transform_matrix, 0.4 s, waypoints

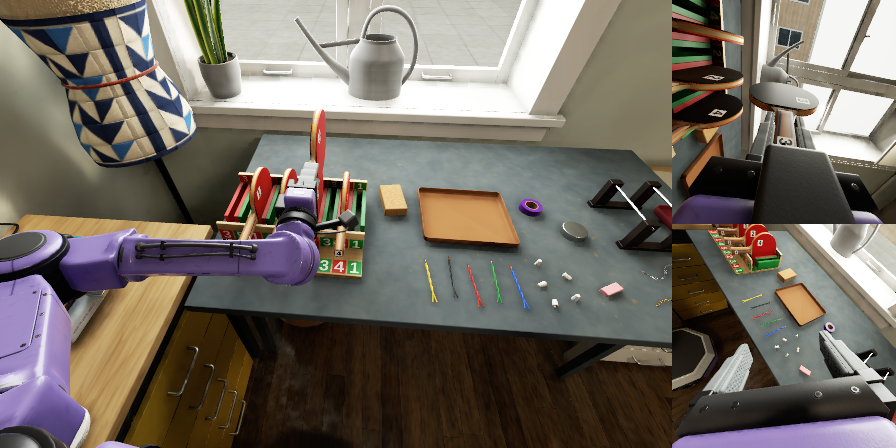R 446 -493 320, 53 60 -60, 85 -33 41, 94. L 592 158 260, 100 9 -1, 1 0 100, 27. Camera 129 14 638, 67 13 -73, 20 -98 0
right matrix: -0.047 0.848 0.527 0.446 0.729 -0.331 0.599 -0.493 0.682 0.413 -0.603 0.320; gripper: 0.094
left matrix: -0.090 0.009 0.996 0.592 0.996 -0.002 0.090 0.158 0.003 1.000 -0.008 0.260; gripper: 0.027

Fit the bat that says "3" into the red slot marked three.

right matrix: -0.047 0.848 0.527 0.446 0.731 -0.331 0.597 -0.492 0.681 0.413 -0.604 0.321
left matrix: -0.095 -0.002 0.995 0.576 0.995 -0.002 0.095 0.335 0.002 1.000 0.002 0.260; gripper: 0.017
